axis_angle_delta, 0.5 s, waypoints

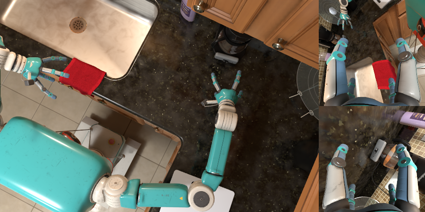R 631 -483 96, 77 19 -61, 64 -25 73, 126, tips 0 -73 123, 73 0 123, 0 73 123, -73 0 123. L 333 92 242, 18 -76 -62, -96 -26 5, 126, tips 0 73 123, 73 0 123, 0 -73 123, -73 0 123. Camera 260 -354 1320, 13 7 -99, 45 -89 0

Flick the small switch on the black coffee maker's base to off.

done
